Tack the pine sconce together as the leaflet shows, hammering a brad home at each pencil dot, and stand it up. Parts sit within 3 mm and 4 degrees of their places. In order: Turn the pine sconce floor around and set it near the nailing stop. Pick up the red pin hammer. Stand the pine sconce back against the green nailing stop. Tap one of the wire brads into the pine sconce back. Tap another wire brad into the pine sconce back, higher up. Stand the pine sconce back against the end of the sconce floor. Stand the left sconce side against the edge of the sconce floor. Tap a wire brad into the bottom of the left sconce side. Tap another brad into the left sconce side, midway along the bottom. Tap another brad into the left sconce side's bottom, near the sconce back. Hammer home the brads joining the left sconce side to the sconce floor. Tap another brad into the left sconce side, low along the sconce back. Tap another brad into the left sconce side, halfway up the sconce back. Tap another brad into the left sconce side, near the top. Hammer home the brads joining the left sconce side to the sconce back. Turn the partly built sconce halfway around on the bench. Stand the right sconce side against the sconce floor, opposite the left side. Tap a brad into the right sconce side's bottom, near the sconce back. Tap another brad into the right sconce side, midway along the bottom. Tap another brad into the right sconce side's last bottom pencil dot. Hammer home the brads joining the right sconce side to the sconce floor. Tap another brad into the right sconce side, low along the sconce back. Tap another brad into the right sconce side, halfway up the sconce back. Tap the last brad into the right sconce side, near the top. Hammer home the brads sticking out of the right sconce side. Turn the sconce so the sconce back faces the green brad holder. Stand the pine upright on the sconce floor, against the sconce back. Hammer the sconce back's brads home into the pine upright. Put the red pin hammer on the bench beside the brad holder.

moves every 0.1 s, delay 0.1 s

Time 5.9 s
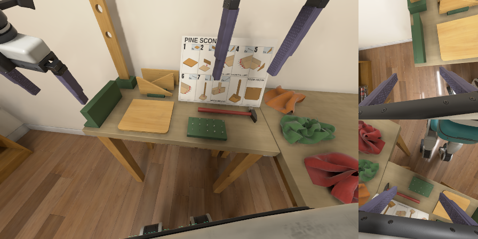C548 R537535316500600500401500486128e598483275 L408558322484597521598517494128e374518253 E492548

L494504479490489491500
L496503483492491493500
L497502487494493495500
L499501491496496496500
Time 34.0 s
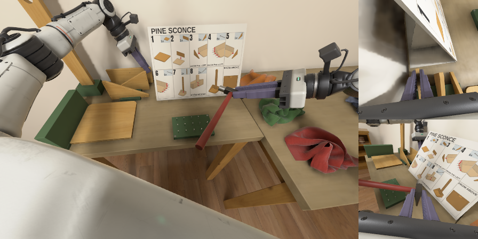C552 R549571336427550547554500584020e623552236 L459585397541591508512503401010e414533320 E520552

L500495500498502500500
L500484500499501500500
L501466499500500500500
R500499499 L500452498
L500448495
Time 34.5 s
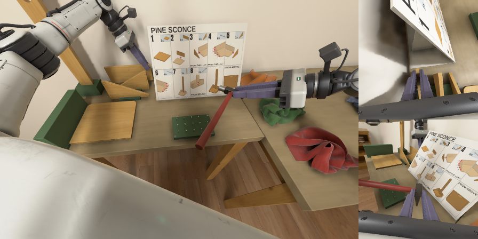C552 R549571336427550546554500584020e624552235 L460579396542590508513503401010e414531319 E520552

L499449495500499501500
L491459489500493500500e485482492
L484472482500486500500e461492482
L474486476500479500500
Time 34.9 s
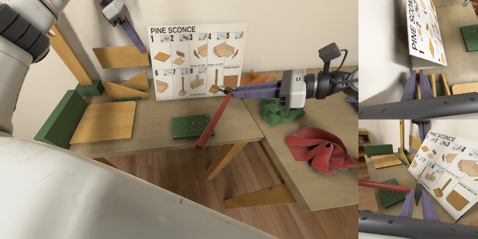C552 R549571336427550546554500584020e623552235 L458558394540591510517503401010e413521318 E520552

L470495472499476500500
L468498470499474499500
L465499470499473499500
L462501472499471500500
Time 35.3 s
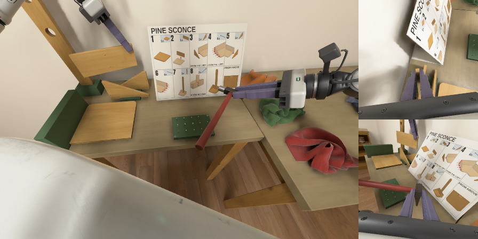C552 R549571336427550546554500584020e623552235 L446554382534591524551504414010e391524305 E520552

L460503476499470500500
L458505479499470500500
L457506481499470500500
L457506483499471500500
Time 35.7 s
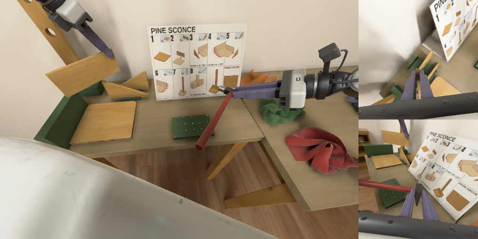C552 R549571336427550546554500584020e623552235 L428555371521591537584503445010e377528290 E520552

L458506483499471501500
L459507482499471501500
L460508483500473500500
L466514486500478500500
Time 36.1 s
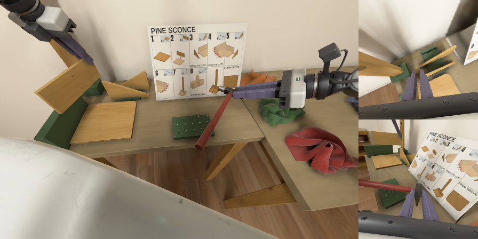C552 R549571336427550546554500584020e623552235 L410558364502591542599503487010e371531279 E520552

L474523489499485500500
L483532492499492500500
L489537494
L492534496e496506486
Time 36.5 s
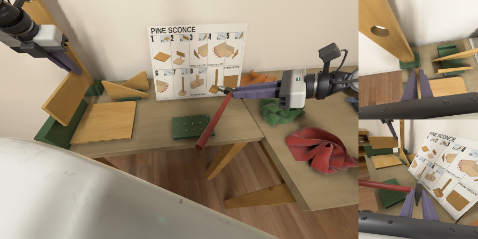C552 R549571336427550546554500584020e623552235 L398568359492591541599503512010e367534270 E520552

Re499503501 L494527498e497506491
Re500497500 L496519498
L498513499
L497511499
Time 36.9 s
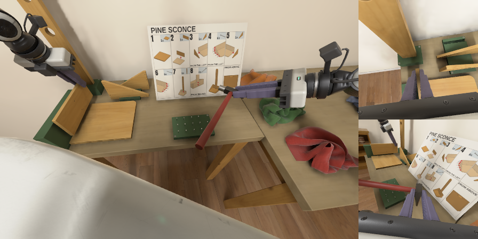C552 R549571336427550546554500584020e623552235 L395580358492591542599503512010e365535265 E520552

L497507499
L496503499
L495501499
hold
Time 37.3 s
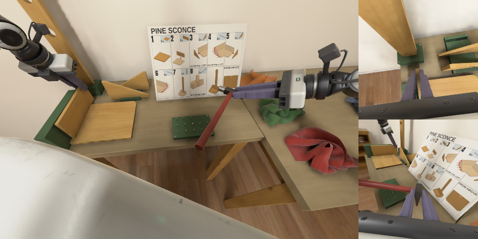C552 R549571336427550546554500584020e623552235 L393584357493591541599503512010e365536263 E520552

L497501500
hold
hold
L499501500500500502518
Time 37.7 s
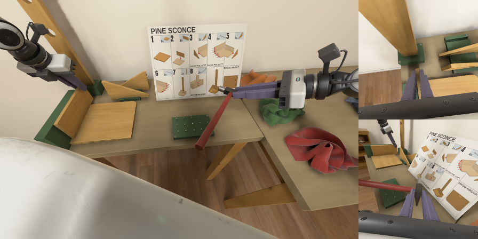C552 R549571336427550546554500584020e623552235 L393584357493591541599502512010e365536263 E520552

L500501500
hold
hold
hold
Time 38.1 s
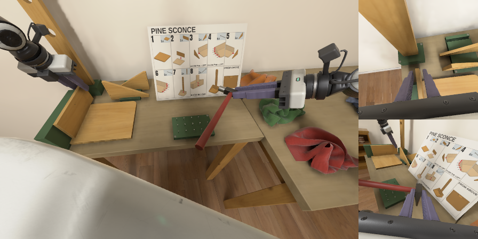C552 R549571336427550546554500584020e624552235 L393584357492591541599503512028e365536263 E520552

hold
hold
L501487494
L503473488
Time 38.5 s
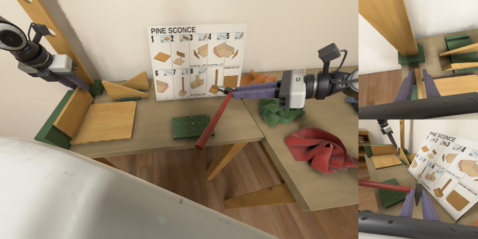C552 R549571336427550546554500584020e624552235 L393584357492591541599504512028e365536263 E520552

L505470485499502500500
L508474486498505501500
L516481487495512502500
L523487487493519503497
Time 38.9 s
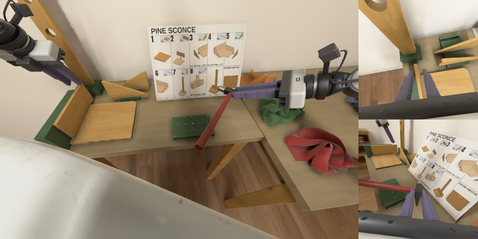C552 R549571336427550546554500584020e624552235 L396571351493591540600505506028e365536262 E520552

L527491487491524504500
L529493486491526504500
L529493487491526504500
L529493487491525504500
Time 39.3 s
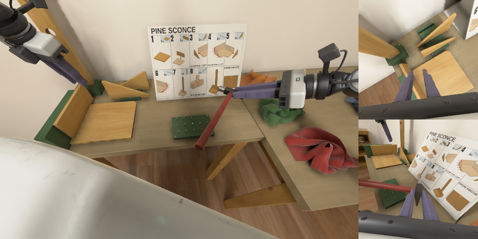C552 R549571336427550546554500584020e624552235 L408567345501596529594509468025e367534269 E520552

L529493486490525504500
L528493486490526504496
L528492487491526504500
L528492486491526504500
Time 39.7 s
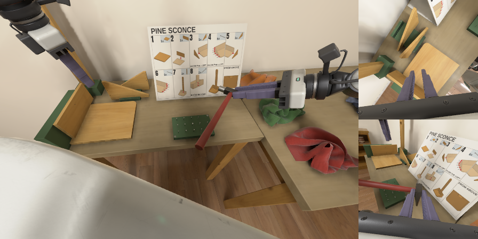C552 R549571336427550546554500584020e624552235 L421564339503599514574507433021e371531280 E520552

L528492486491525504500e516488524
L525493487491523503500
L515495492495514502500
L505499498498505501500
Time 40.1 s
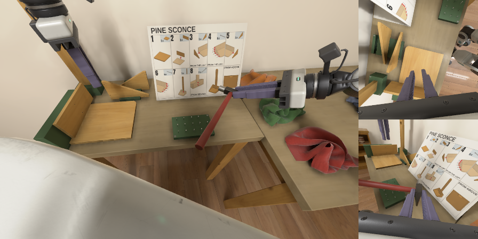C552 R549571336427550546554500584020e623552235 L432560333500600501545501411021e378526291 E520552

hold
hold
B500500501
B501500510
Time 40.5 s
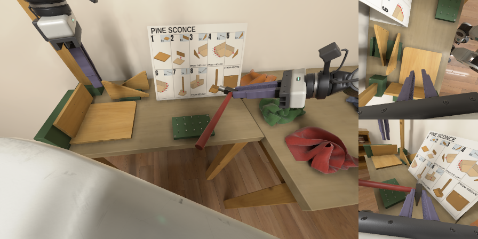C552 R549571336427550546554500584020e624552235 L433560333499600500543500410021e379526293 E520552

B503500526
R498499500 L499501500 B505500543
L498501499 B506500555
B507501561
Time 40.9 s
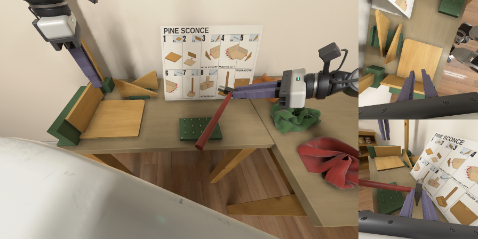C552 R548571336427550546554500584020e624552232 L433560333499600500543500410021e380526295 E520552

B506501559
B505500551
B504500537
L501499500 B502500519
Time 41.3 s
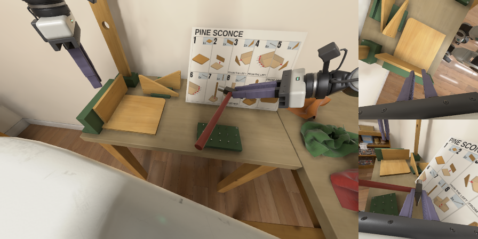C552 R548571336427550546554500584020e624552233 L432560333500600500543500410021e380526293 E520552

hold
R502499499 L501500500500500500500
L501500500
R500500500
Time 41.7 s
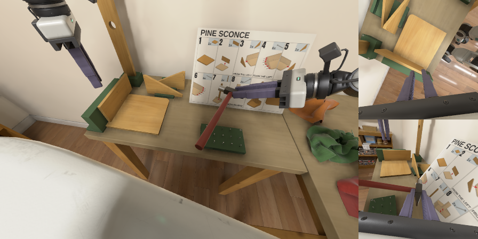C552 R549571336427550546554500584020e623552235 L433560333500600500543500410021e379526292 E520552

hold
hold
R501500498499498501500 L504501499500501499500
R503504490499489500500 L527505495501506497500
R506508481500479500500 L551509491501511494500
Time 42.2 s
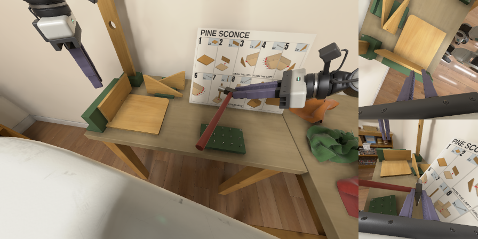C552 R549571335426550545553501585020e623552235 L433560333500600500543500410021e379526292 E520552

R509510476500474501500 L562511489501512492500
R508509477500476501500 L563511488501513491500
R504504486500486501500 L563511488501513491500e522496521
R501501495 L563511488501513491500e526496522
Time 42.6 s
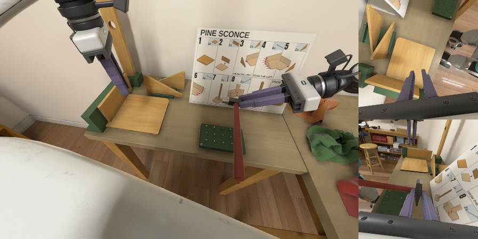C552 R552575326415550517519500598020e620555241 L458565328511599501526498403021e386525301 E520552

R500500499499499500500 L563510487501513491500e528498522
L563511487501513491500
R500499500 L563511488501513491500
L563510489501513490500
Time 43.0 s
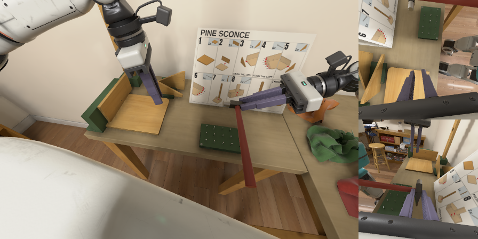C552 R552575325414550513515500599020e619555243 L486570323522597498506497400021e399524311 E520552

L561510489501513491500
L557512489501512492500e536505515
L547520491501508493500
L535529494501505495500
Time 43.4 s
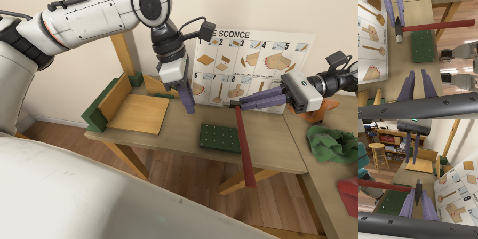C552 R552575325414550513515500599020e619555242 L512575317533594494486498401021e416526319 E520552

L525535496
L518535497
L509523499
hold
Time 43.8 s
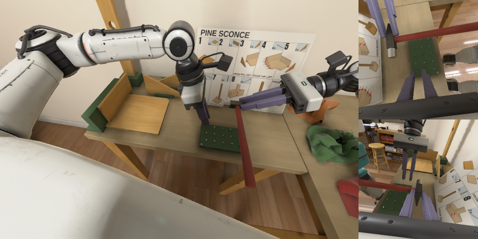C552 R552575325414550513515500599020e619555242 L525589315536593493481499402021e425534322 E520552

hold
L500500500
L500500500
hold
R500499499
R500498498
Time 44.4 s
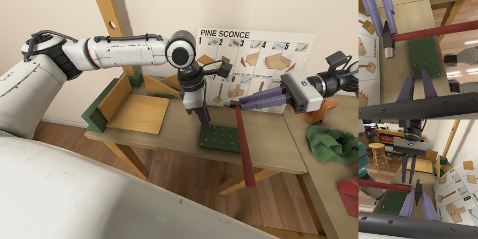C552 R552575325414550513515500599020e619555242 L525591315537593493482500402021e425535322 E520552

hold
R501499499
hold
hold
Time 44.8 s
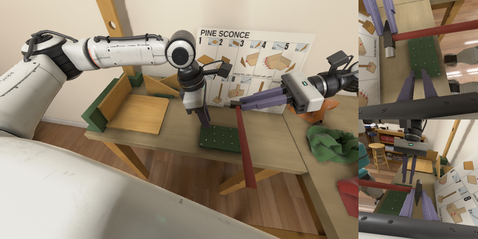C552 R553575324414550513515500599020e619555242 L525591315537593493482500402021e425535322 E520552

L501507502
L502514503
L502514502
L501509501
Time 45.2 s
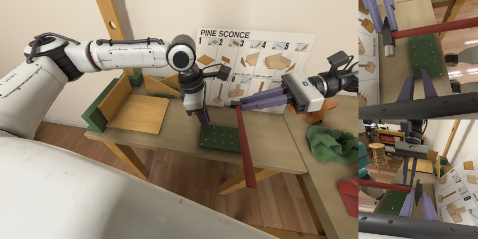C552 R553575324414550513515500599020e619555242 L526594316537593493482500402021e426536322 E520552

hold
L500501500
L500500499500500500479
hold
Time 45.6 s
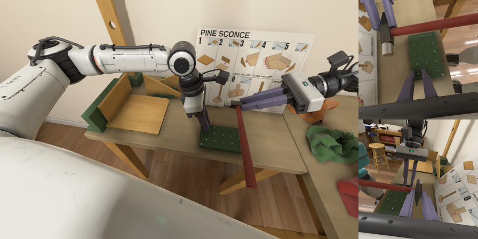C552 R553575324414550513515500599020e619555242 L526597316537593493482500402021e426537322 E520552

L500500500
hold
hold
hold
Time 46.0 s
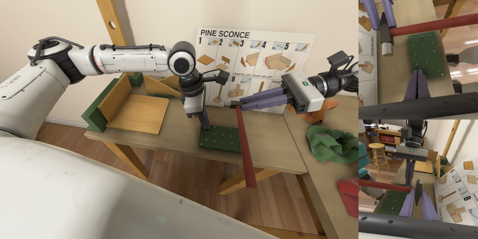C552 R553575324414550513515500599020e619555242 L526597316537593493482500402002e426538322 E520552

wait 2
L500490500
L498480502500500501500
Re500499501 L492483512501500507500e507482501
L486491522502500512500
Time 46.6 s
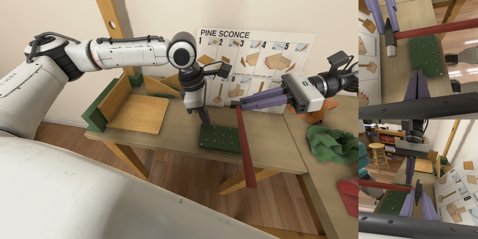C552 R553575324414550513515500599020e619555242 L525591317535593493482500402002e426535322 E520552

L482495528503500515500
L480496530504500517500
L480497529504500516500
L480500526503500514500
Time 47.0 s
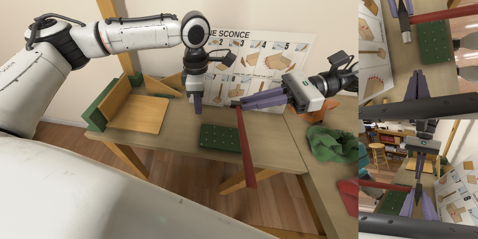C552 R553575324414550513515500599020e620554242 L517589330512599497482500402002e433528323 E520552

L480508519502500510500
L481515511502500505500
L482519506
L486520503
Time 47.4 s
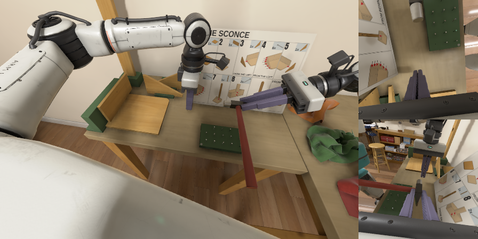C552 R553575324414550513515500599020e620554242 L508593337500600500482500402002e435527323 E520552

L494517501e496504500
L503514500
L506513499
L504516499
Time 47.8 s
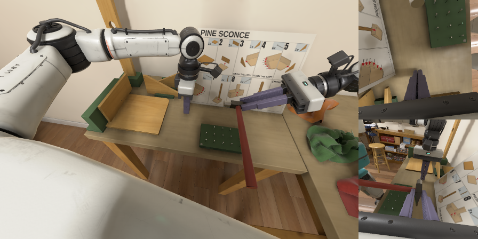C552 R553575324414550513515500599020e619554242 L507600337501600500481500402002e432530324 E520552

L502510500
hold
hold
hold
L500500499500500500510
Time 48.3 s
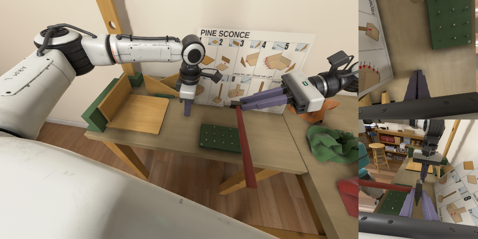C552 R553575324414550513515500599020e620554242 L508603337500600500482500402002e434532324 E520552

L500500499500500500506
L500500500500500500508
hold
hold
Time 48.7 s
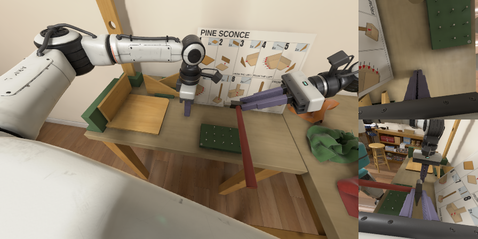C552 R553575324414550513515500599020e620554242 L508603337500600500482500402008e434532324 E520552

hold
hold
hold
L497499500
L490499502
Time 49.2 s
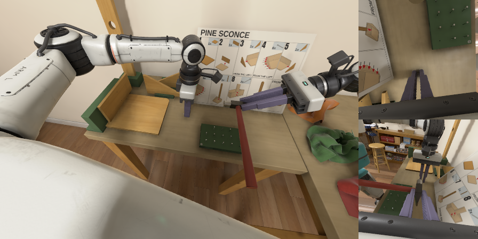C552 R553575324414550513515500599020e620554242 L508603337500600500482500402010e434532324 E520552

L489500502
L494502501
hold
hold
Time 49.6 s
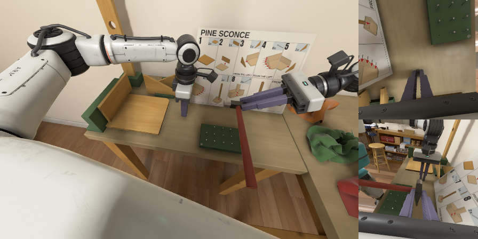C552 R553575324414550513515500599020e620554242 L505604337500600500482500402010e431532323 E520552

L500500500500500500490
hold
hold
hold
hold
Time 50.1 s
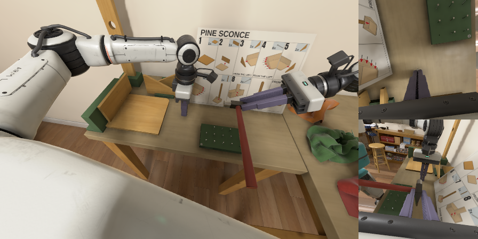C552 R553575324414550513515500599020e620554242 L504604337500600500482500402001e431532323 E520552

hold
L496486501
R495500501 L489474502
R473502506 L473478503
